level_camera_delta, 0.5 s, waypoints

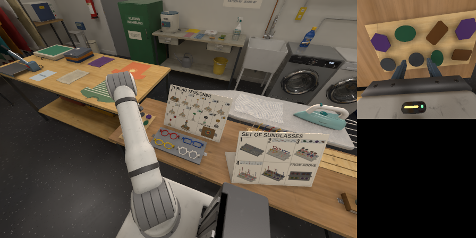R -318 742 710, 0 100 -1, -41 -1 -91, 53. Base. Head -69 46. Camera 1634, 0 72 69, 100 0 0

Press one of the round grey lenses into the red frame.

R500515500500496500500 B500500500
